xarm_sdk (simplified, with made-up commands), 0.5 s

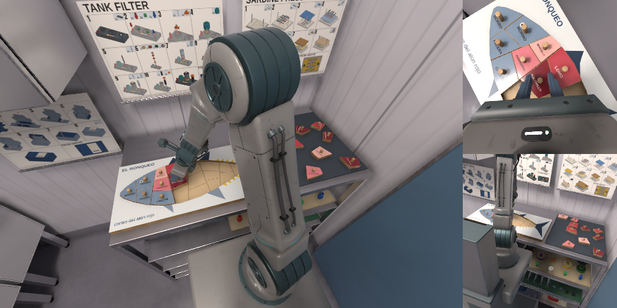R 449 218 58, 21 43 -88, 90 -44 0, 33. Base. Head -17 49. Camera -1 128 641, 63 -19 -75, -29 -96 0
arm.set_servo_cartesian([449.2, 217.8, 57.9, -179.8, -28.8, 63.8])
arm.set_gripper_position(252)
base.move(0.0, 0.0, 0.0)
head.move(-16.9, 48.7)

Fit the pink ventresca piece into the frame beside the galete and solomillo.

arm.set_servo_cartesian([446.0, 136.0, 79.9, -180.2, -25.2, 49.6])
base.move(-0.1, 0.1, 0.0)
